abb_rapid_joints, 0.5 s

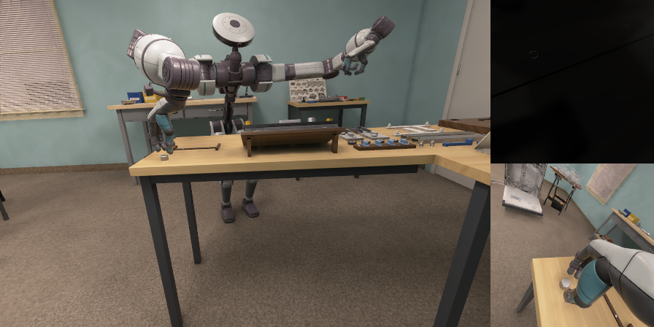R joints 142 37 -127 64 -72 109 -10, 806 -447 805, -3 -2 -100, -87 -49 4, 34, tips 21 30 153, 33 85 154, 9 85 155. L joints 129 86 -71 93 131 -114 -86, 521 570 1018, -1 0 -100, 33 94 0, 4, tips 25 -41 134, 26 -75 135, 9 -54 93. Torso joints 265. Base. Camera 1579 -406 969, -91 28 -31, 31 95 -5
T_ROB_R: MoveAbsJ [141.6,36.8,-127.4,63.9,-72.4,109.4,-10.0], vmax, fine, tool0;
T_ROB_R: g_MoveTo 34.2;
T_ROB_R: Set_thumb [21.2,30.4,153.3];
T_ROB_R: Set_index [33.4,85.0,154.5];
T_ROB_R: Set_middle [9.5,85.1,154.6];
T_ROB_L: MoveAbsJ [128.5,86.3,-71.2,93.2,131.1,-113.7,-86.4], vmax, fine, tool0;
T_ROB_L: g_MoveTo 3.6;
T_ROB_L: Set_thumb [24.7,-40.7,133.7];
T_ROB_L: Set_index [26.5,-75.5,135.4];
T_ROB_L: Set_middle [8.7,-53.9,92.6];
Set_torso [265.0];
Set_base [0.0,0.0,0.0];

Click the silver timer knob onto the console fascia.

T_ROB_R: MoveAbsJ [139.6,36.5,-127.5,62.4,-73.2,108.3,-10.9], vmax, fine, tool0;
T_ROB_R: g_MoveTo 33.8;
T_ROB_R: Set_thumb [21.0,30.6,153.2];
T_ROB_R: Set_middle [9.5,85.2,154.6];
T_ROB_L: MoveAbsJ [128.5,86.3,-71.2,93.2,131.1,-113.7,-86.3], vmax, fine, tool0;
T_ROB_L: Set_thumb [24.6,-40.5,133.7];
T_ROB_L: Set_index [26.1,-75.5,135.4];
T_ROB_L: Set_middle [8.6,-54.5,92.4];
